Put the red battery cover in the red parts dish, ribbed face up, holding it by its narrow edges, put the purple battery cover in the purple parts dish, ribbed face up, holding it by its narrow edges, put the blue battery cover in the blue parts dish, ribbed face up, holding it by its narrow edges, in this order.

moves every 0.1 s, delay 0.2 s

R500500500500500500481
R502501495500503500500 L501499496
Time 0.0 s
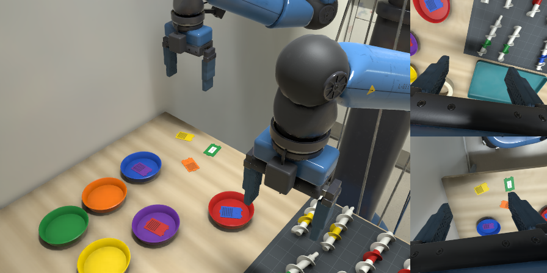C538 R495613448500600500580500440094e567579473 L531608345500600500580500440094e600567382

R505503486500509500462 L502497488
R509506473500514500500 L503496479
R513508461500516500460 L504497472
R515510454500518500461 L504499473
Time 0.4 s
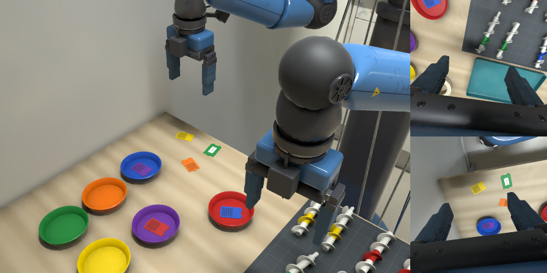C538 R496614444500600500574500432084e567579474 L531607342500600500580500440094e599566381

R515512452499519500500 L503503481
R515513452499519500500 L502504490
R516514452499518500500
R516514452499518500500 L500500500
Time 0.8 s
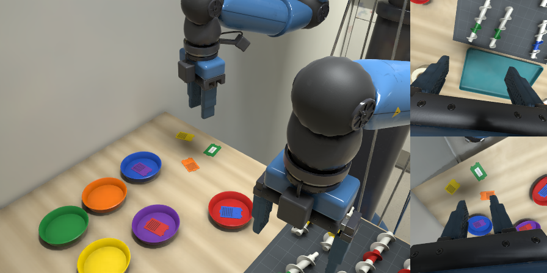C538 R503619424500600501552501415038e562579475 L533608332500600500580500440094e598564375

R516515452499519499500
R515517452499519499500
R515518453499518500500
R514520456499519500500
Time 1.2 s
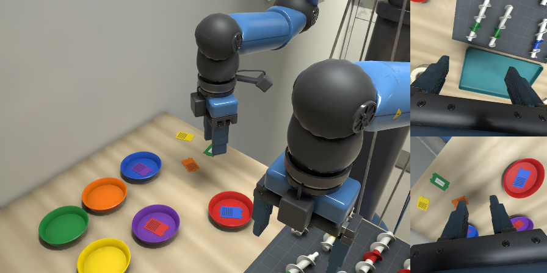C538 R510626403500600501526501403038e555580469 L533608331500600500580500440094e598564375

R513523460499519500500
R510522470499516500500
R506519483499513500500
R502513492499509500500
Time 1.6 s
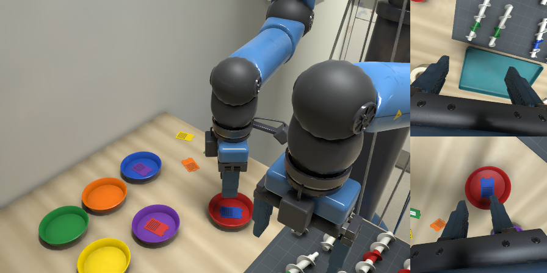C538 R515636384500600501498501400038e549579457 L533608331500600500580500440094e598564375

hold
hold
R500500500
hold
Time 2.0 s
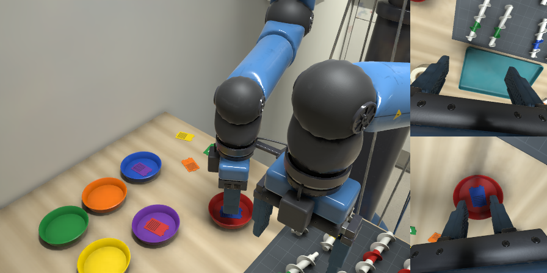C538 R516640381500600500488500401038e548578454 L533608331500600500580500440094e598564375

R500506500
R500515501
R500518501
R500514500500500500485
R500508500
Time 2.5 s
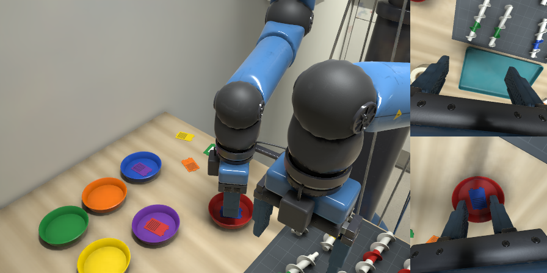C538 R516644381500600500488500401038e548578454 L533608331500600500580500440094e598564375

R500504500
hold
hold
hold
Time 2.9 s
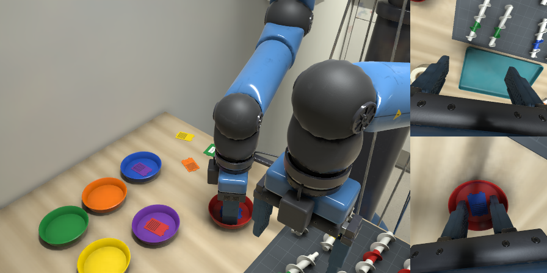C538 R516648381500600500488500401037e548578453 L533608331500600500580500440094e598564375

hold
R500501501500500500494
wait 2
R500492501
R498482502
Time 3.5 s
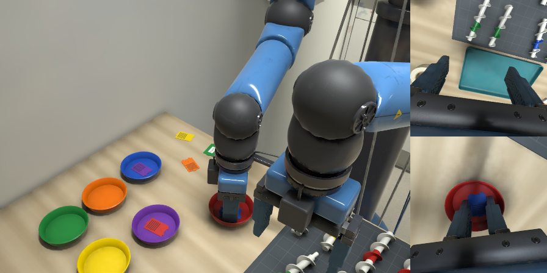C538 R516648381500600500488500401027e548578453 L533608331500600500580500440094e598564375

R488477507
R478477514
R470483519
R466491522
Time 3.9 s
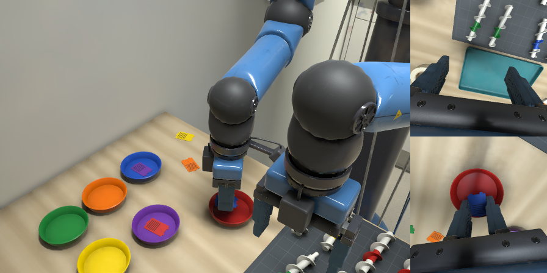C538 R513640383500600500488500401027e548578455 L533608331500600500580500440094e598564375

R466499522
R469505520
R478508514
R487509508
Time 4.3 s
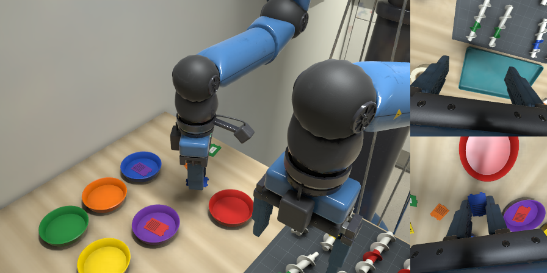C538 R498637393500600500488500401027e546579457 L533608331500600500580500440094e598564375

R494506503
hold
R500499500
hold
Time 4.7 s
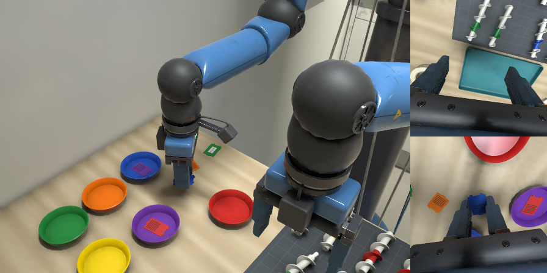C538 R493641396500600500488500401027e545578457 L533608331500600500580500440094e598564375

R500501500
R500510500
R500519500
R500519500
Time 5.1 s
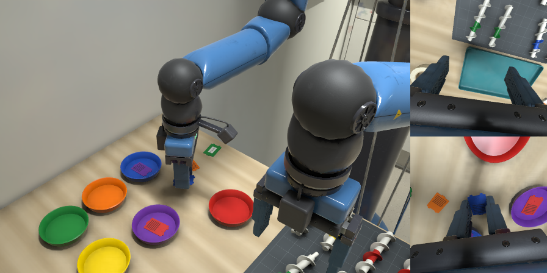C538 R493641396500600500488500401027e545578457 L533608331500600500580500440094e598564375

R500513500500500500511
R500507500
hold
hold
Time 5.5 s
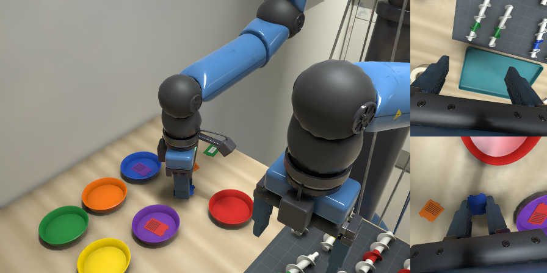C538 R493648396500600501488501401027e544578456 L533608331500600500580500440094e598564375

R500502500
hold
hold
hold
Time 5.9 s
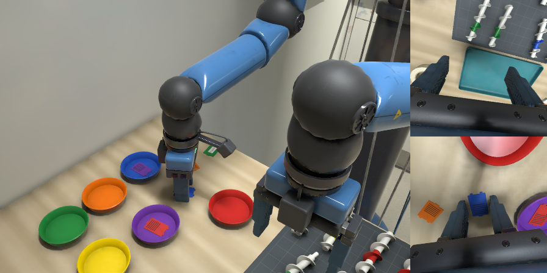C538 R493649396500600500488500401038e544578456 L533608331500600500580500440094e598564375

hold
hold
R500491500500503500500
R499482498500507500500
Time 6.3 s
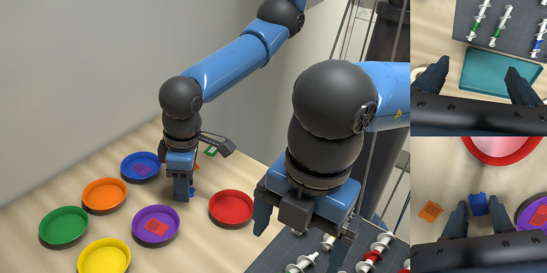C538 R493649396500600500488500401038e544578456 L533608331500600500580500440094e598564375

R494477489500510500500
R489476478500512500500
R485482469500513500500
R482491465500513500500
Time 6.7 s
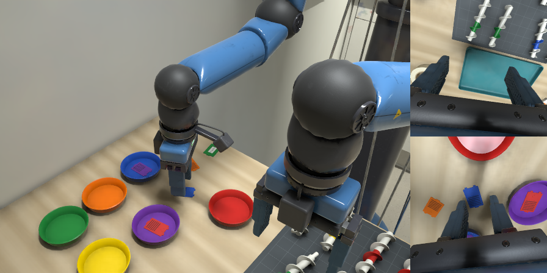C538 R491641392500600500476500403038e543578455 L533608331500600500580500440094e598564375

R482498465500513500500
R484502468500512500500
R488506477499510500500
R493508486499508500500
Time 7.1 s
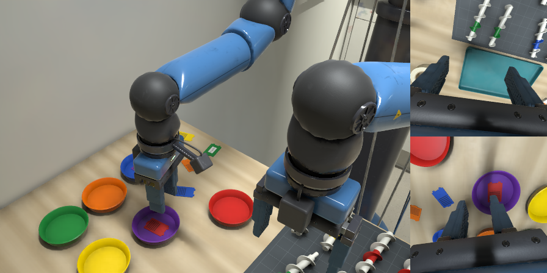C538 R483638377500600501457501410038e534573442 L533608331500600500580500440094e598564375

R497505494
hold
hold
hold
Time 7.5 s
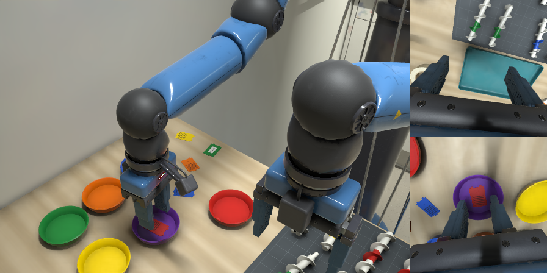C538 R480640372500600500449500414038e528569434 L533608331500600500580500440094e598564375

R500510500
R500518500
R500517501
R501512501500500500485
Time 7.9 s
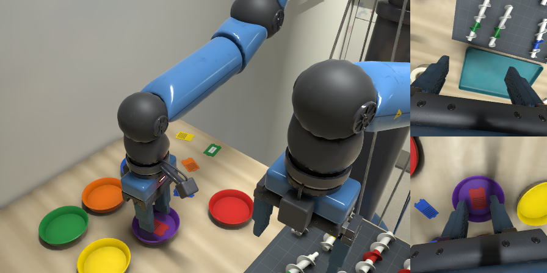C538 R480644372500600500449500414038e528568434 L533608331500600500580500440094e598564375

R501506500
R500502500
hold
hold
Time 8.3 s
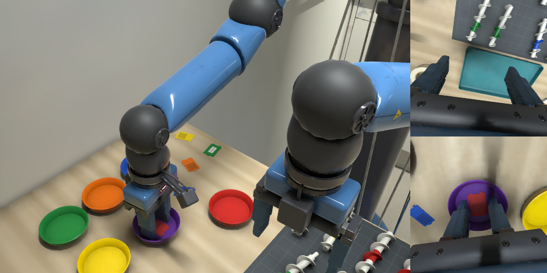C538 R480648372500600500449500414027e527568433 L533608331500600500580500440094e598564375

hold
R500500500500500500494
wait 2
R502490501
R506479502
R521476506
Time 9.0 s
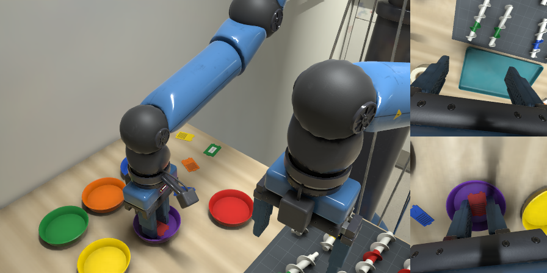C538 R480647372500600500449500414027e527568433 L533608331500600500580500440094e598564375

R537478510
R548485514
R552493515
R550500515
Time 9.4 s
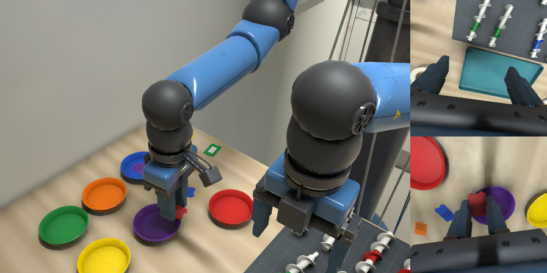C538 R492638375500600500449499414027e535573440 L533608331500600500580500440094e598564375

R545505513
R533508510
R521510506
R511507503
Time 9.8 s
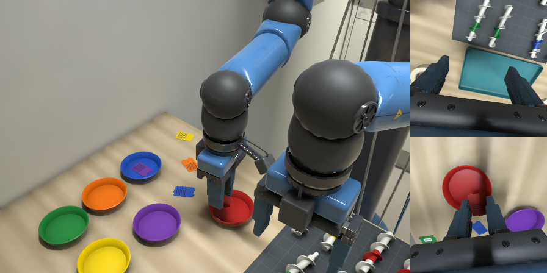C538 R513638381500600500449500414027e547578452 L533608331500600500580500440094e598564375

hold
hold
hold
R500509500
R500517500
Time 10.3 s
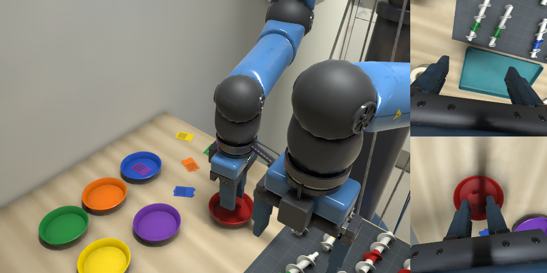C538 R517641382500600500449500414027e549579455 L533608331500600500580500440094e598564375

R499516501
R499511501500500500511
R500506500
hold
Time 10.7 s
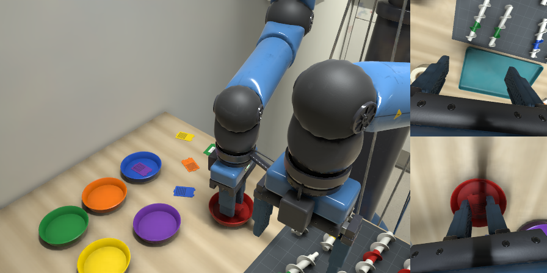C538 R516646382500600500449500414027e549578455 L533608331500600500580500440094e598564375

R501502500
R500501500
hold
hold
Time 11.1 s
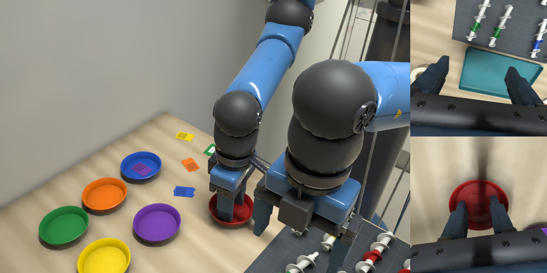C538 R517648382500600500449500414038e549578454 L533608331500600500580500440094e598564375

hold
hold
R499490501500501500500
R496480503500502500500
R483478510500502500500
